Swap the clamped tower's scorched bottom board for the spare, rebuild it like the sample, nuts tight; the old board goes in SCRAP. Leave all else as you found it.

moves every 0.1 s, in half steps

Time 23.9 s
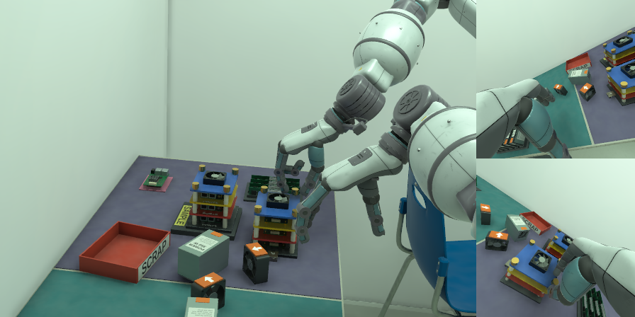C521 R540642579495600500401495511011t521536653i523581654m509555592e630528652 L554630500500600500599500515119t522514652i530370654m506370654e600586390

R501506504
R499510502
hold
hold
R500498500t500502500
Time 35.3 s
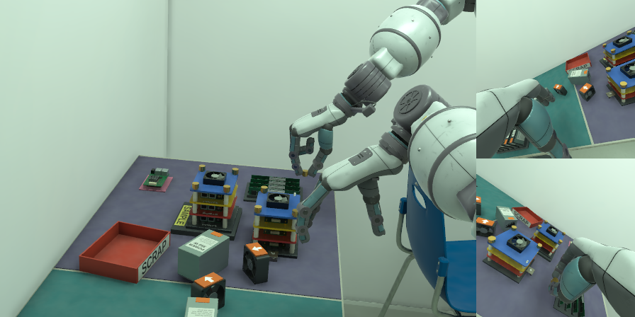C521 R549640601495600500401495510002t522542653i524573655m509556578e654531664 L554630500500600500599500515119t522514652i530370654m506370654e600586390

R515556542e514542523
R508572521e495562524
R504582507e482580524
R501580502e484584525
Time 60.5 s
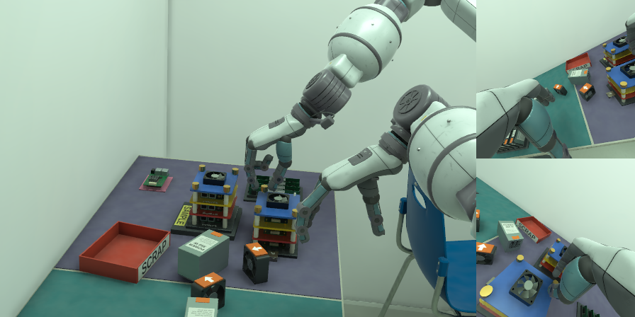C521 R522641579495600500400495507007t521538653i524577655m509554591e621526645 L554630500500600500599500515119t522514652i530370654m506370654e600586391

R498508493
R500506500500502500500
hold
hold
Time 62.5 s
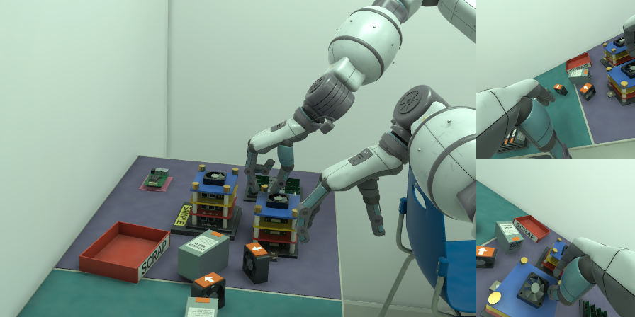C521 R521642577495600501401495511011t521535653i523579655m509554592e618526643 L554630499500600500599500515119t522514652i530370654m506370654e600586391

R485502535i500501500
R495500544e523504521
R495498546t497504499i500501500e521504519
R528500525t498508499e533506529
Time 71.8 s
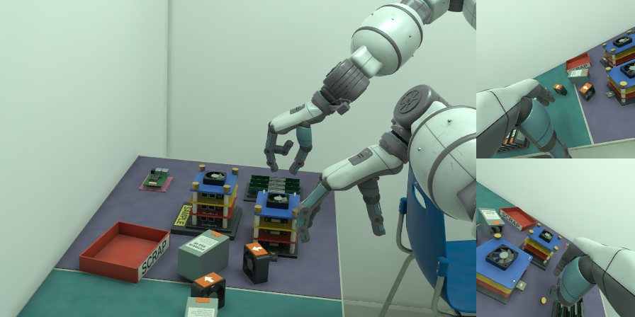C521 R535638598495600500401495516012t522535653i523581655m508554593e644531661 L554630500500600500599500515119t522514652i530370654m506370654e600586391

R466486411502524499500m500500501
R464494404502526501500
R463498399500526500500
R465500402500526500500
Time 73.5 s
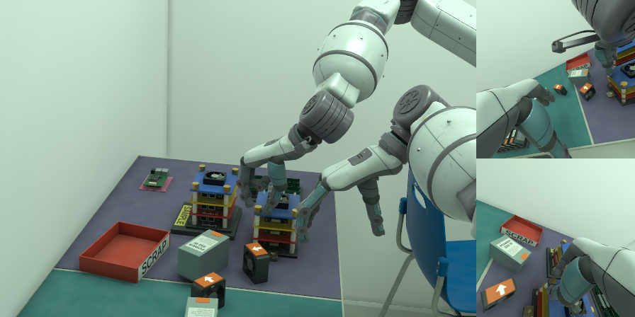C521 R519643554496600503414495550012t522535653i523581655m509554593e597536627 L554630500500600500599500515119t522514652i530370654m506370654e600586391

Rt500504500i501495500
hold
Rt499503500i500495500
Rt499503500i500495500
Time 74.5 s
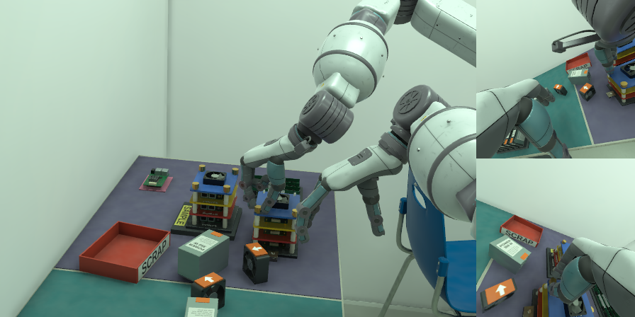C521 R519643555496600503414495550002t521541653i524572655m509554591e597536627 L554630500500600500599500515119t522514652i530370654m506370654e600586391

Rm500500496
R501500498500490500500t502515495i503483494m500500496
R501500498500472500500t502515496m500500496
R501498498500458500500m500500496
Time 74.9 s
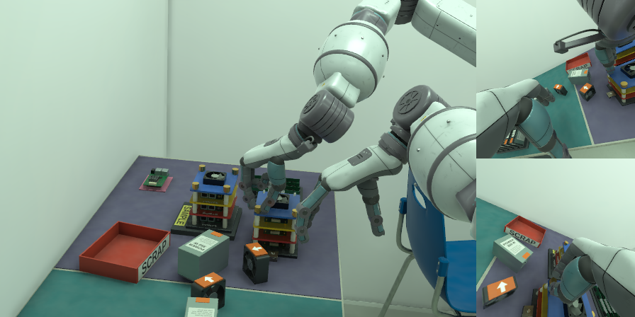C521 R519643554496600503409495542000t521542652i524572655m509554586e599536630 L554630500500600500599500515119t522514652i530370654m506370654e600586391

R500498500498454501500m500500496
R500500500498452501500
R500500500498452499500m500500496
R501500498498454499500
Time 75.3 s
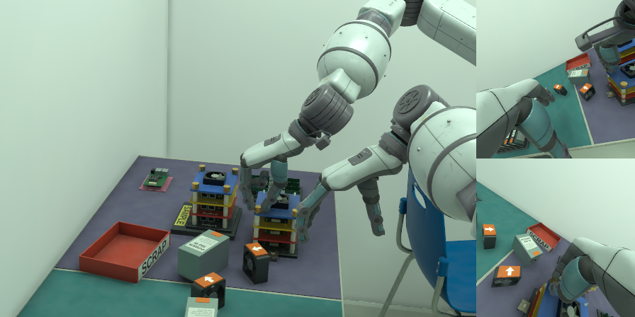C521 R518643554495600501401495509000t521542653i524572655m509554582e606539639 L554630500500600500599500515119t522514652i530370654m506370654e600586391

R502500499498454499500
R502500501498464501500m500502498
R500500500498482501500
hold
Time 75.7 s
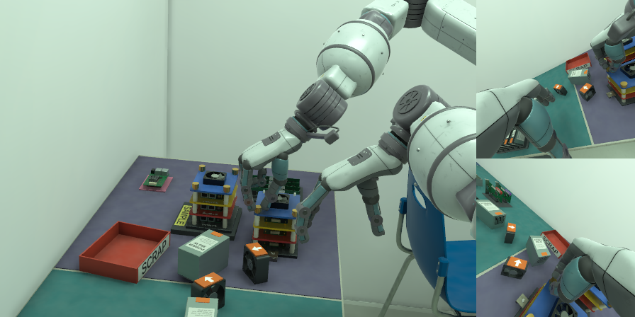C521 R518643554494600499402494484001t520543653i524572655m509556579e610540644 L554630500500600500599500515119t522514652i530370654m506370654e600586390

hold
R504500499501512498500t503511497i502487496
R507500498501522498500t501504499i501495499
R512500495500526500500t500499500i500499500
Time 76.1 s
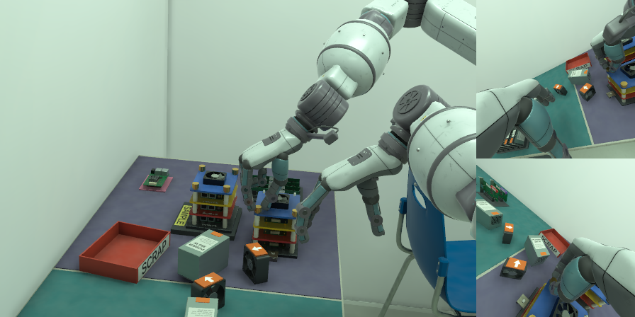C521 R519643554495600500401495490001t520543652i524574656m509556578e609540643 L554630500500600500599500515119t522514652i530370654m506370654e600586391

R519500493500526500500i500500499
R522500482500526500500t500497500
R517502472500524500500i501496498
R486502477501516498500t500496500i501494498
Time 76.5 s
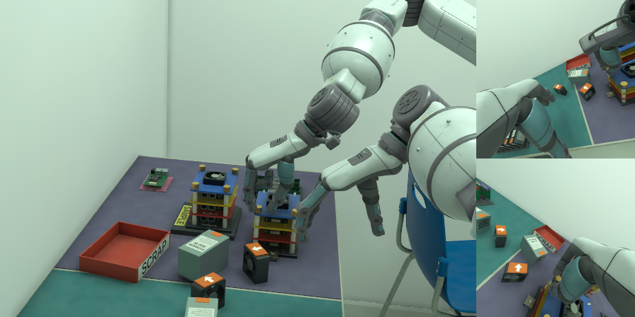C521 R522643551494600500400494508007t520541652i524580656m509556578e605539638 L554630500500600500599500515119t522514652i530370654m506370654e600586391

R457500498t500498500i500495498
R465500519i500501500m500500502
R489502536t501500501m500498509
R495500546i500502501
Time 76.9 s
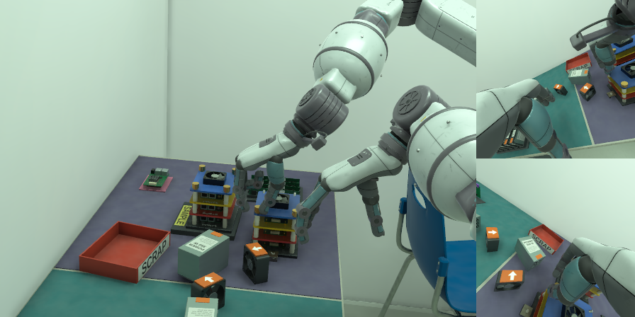C521 R516643553496600500401496511010t524536653i524577655m509555581e604538637 L554630499500600500599500515119t522514652i530370654m506370654e600586391

R492500548
R515500527t497508499m500500503
R542500500t499505499m500500502
R536500477m500500503
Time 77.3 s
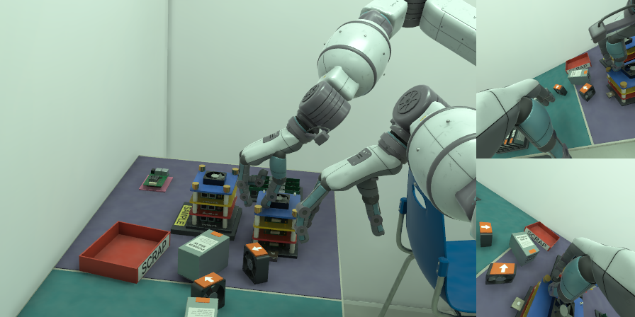C521 R520643559495600500401495511005t521541653i524578655m509554588e609540642 L553630500500600500599500515119t522514652i530370654m506370654e600586391

R513498464t499499500
R504500457t500499500e473496471
R507502456t501499500i501495499
R485502473500500500500t501499500i501492498
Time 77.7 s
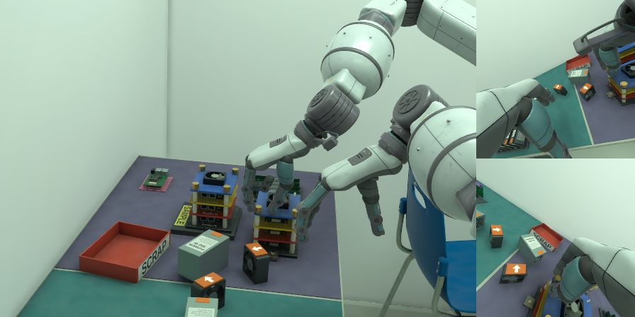C521 R521642552495600500401495511009t521540653i523584656m509554590e604538638 L554630500500600500599500515119t522514652i530370654m506370654e600586391

R459500498i500493498
R467500521i500499499m500500501
R489500536i500501500m500500502
R495500546
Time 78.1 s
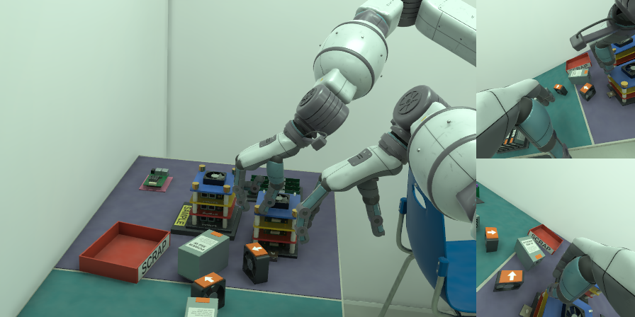C521 R516642553495600500401495511008t525536654i524576654m509554591e604539637 L554630499500600500599500515119t522514652i530370654m506370654e600586390

R494500548t495502499
R521500527t495507498
R551502496t498505499
R538500476t499500500
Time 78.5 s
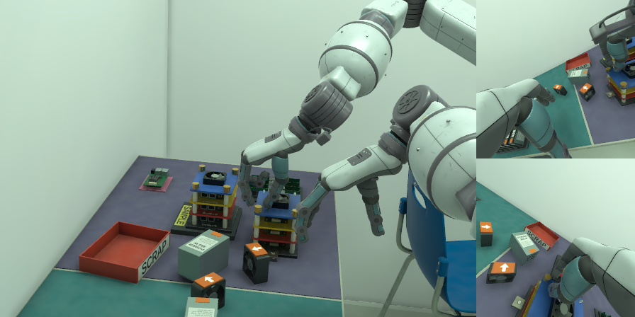C521 R521643558495600500401495511005t521540653i524577655m509554592e609540643 L553630500500600500599500515119t522514652i530370654m506370654e600586391

R506498466
R496500457i500499500
R501502454t501499500i501494499
R484500470i501491499
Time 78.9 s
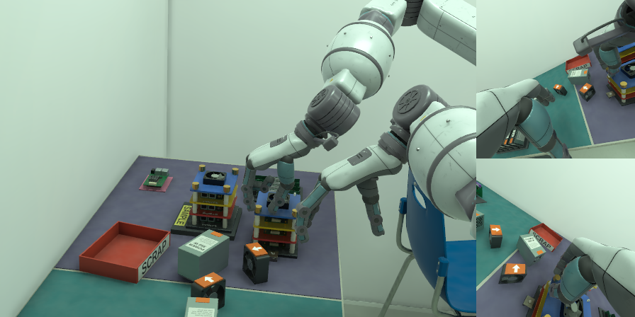C521 R522643551495600500401495512009t521539653i523583656m509554592e604538637 L553630500500600500599500515119t522514652i530370654m506370654e600586391

R459498496i501492498
R467500519i500498500
R489502536i500501500
R495500546
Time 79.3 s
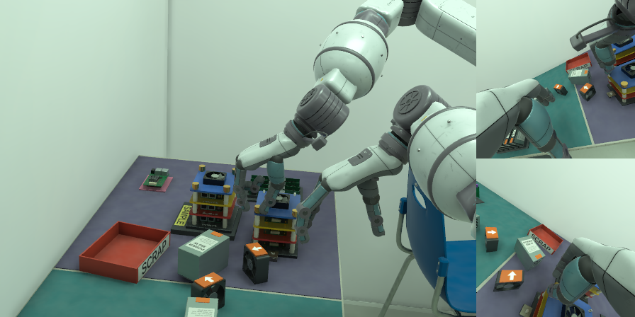C521 R516643553495600500401495511009t525536653i524576655m509554592e604538637 L554630499500600500599500515119t522514652i530370654m506370654e600586390

R493500546
R520498525t497507499i500501500
R553500497
R538500476t499501500
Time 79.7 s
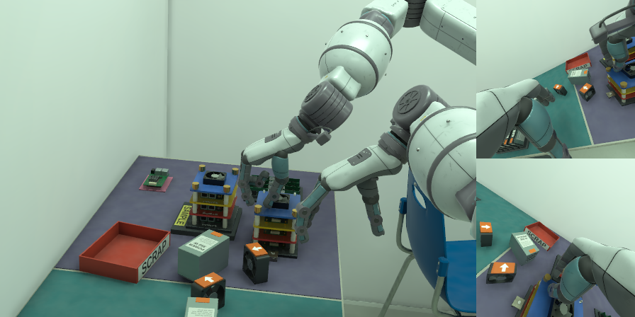C521 R521642558495600500401495511006t522539653i524577655m509554592e609540643 L554630500500600500599500515119t522514652i530370654m506370654e600586391

R504500466
R496500457t500499500
R507500454i501494499
R512500468i501491498
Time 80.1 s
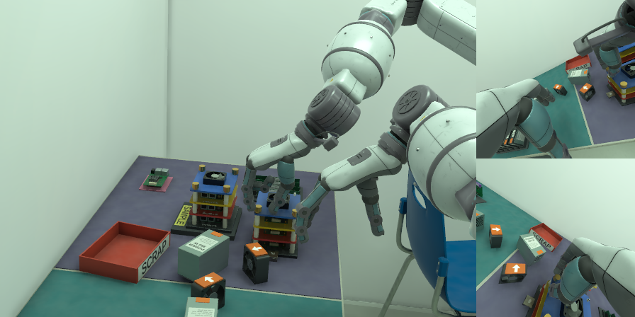C521 R522643552494600500401494512010t521539653i522585656m509554592e605538637 L554630500500600500599500515119t522514652i530370654m506370654e600586391

Ri501490498
Ri500497500
Ri500501500
Rm500500501
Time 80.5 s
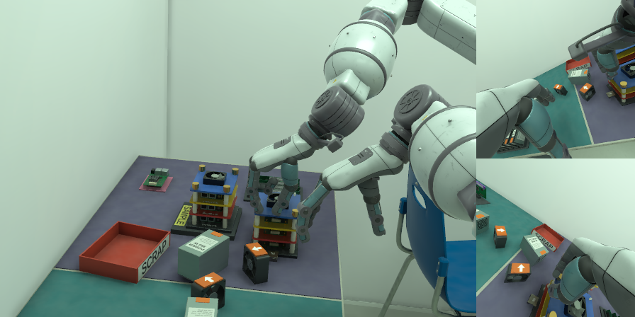C521 R523642550495600500401495511006t521538653i524576655m509554592e604538637 L554630500500600500599500515119t522514652i530370654m506370654e600586391

Ri500502500
R499500498
hold
R498500499
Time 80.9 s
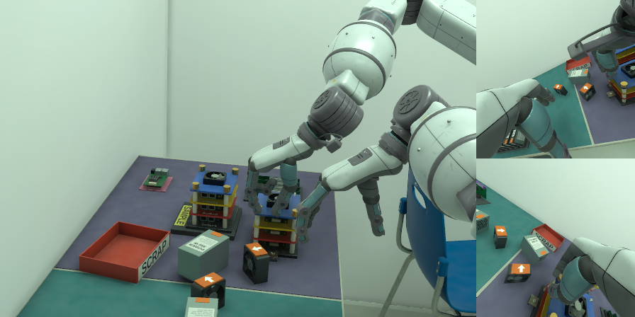C521 R523642549495600500401495511007t521538653i524577654m509554593e604537636 L554630500500600500599500515119t522514652i530370654m506370654e600586391

hold
hold
hold
R474500503e492506493
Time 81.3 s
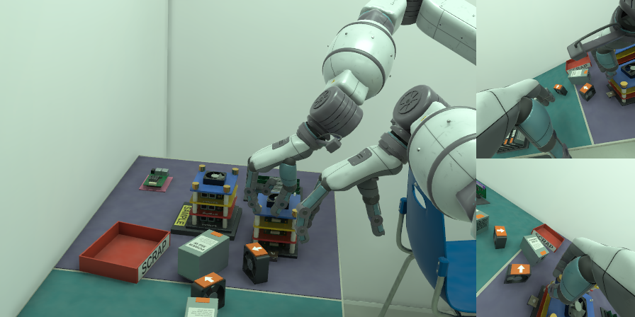C521 R523642549495600500401495511007t521538653i524577654m509554593e604537636 L554630500500600500599500515119t522514652i530370654m506370654e600586391

R450500508e486510490
R463502520
R490500534
R497498545
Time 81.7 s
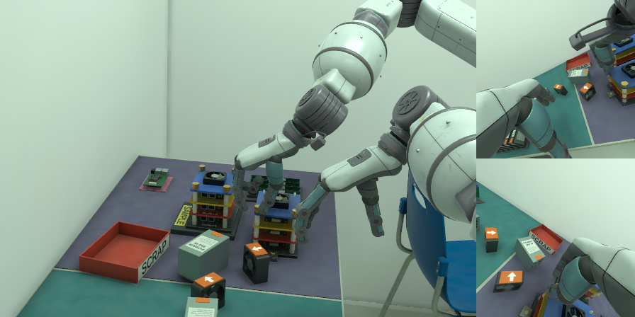C521 R516642553495600500401495511010t525536654i524578654m509554593e604539637 L553630499500600500599500515119t522514652i530370654m506370654e600586390

R496500549
R523500528t495508499
R551500496t498507499
R537500475t499502500
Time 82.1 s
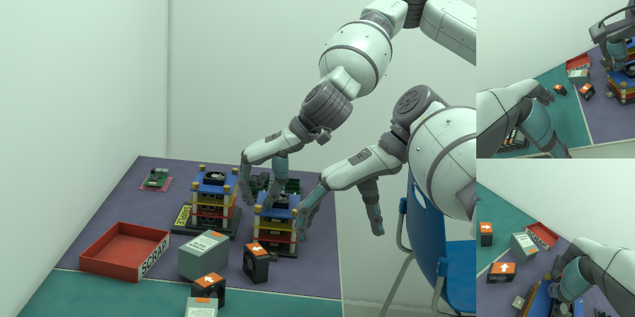C521 R521642558495600500401495511006t521540653i524578654m509554593e609540643 L553630500500600500599500515119t522514652i530370654m506370654e600586391

R506500466
R498500458t500499500i500499500
R503502455t501499500i501494499
R483500472i501491499
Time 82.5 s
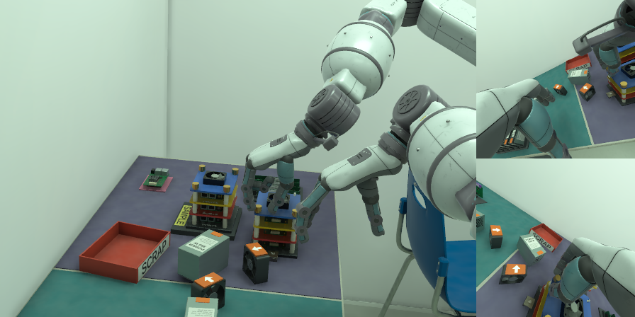C521 R522642551495600500401495512008t521539653i523582655m509554593e604538638 L553630500500600500599500515119t522514652i530370654m506370654e600586391

R459500496i501492499
R467500519t500499500i500499500
R489502536i500501500
R493500546i500502500
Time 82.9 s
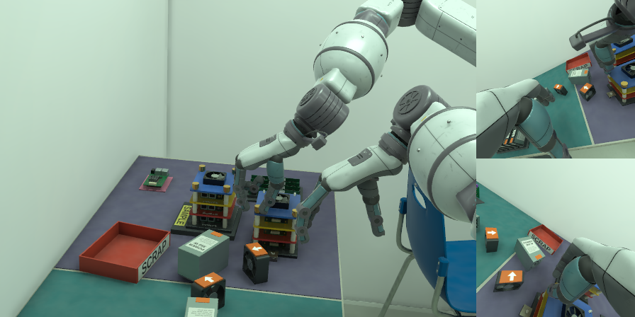C521 R516642553495600500401495511009t524536654i524576655m509554593e604539637 L554630499500600500599500515119t522514652i530370654m506370654e600586390

R493500546
R522498525t497508498
R553500497t499506499
R538500476
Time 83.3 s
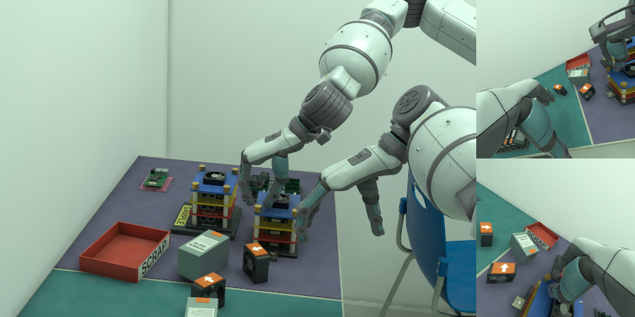C521 R521642558495600500401495511006t521539653i524577655m509554593e609540643 L554630500500600500599500515119t522514652i530370654m506370654e600586391

R504500466t500500501
R496500457t500499500
R501502454
R484500470i501491499
